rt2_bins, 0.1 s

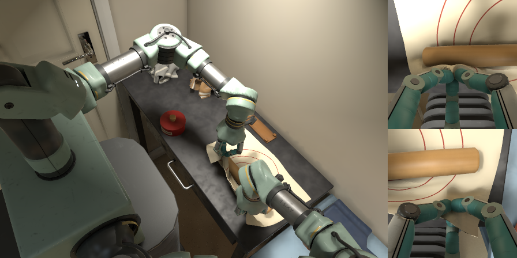R 419 -161 892, 14 3 -99, -53 -84 -10, 0, tips 0 -8 143, 7 2 142, -6 4 143. L 466 33 911, -14 0 -99, 50 -86 -7, 0, tips 0 12 145, 6 -3 144, -5 -3 144. Base. Camera 82 -342 1732, 34 50 -80, 84 -55 2

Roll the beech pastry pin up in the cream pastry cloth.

0 129 128 129 127 130 129 244 128 128 128 128 128 128 128 128 128 128 128 128 128 128 128 255 128 128 128 128 128 128 128 128 128 128 128 128
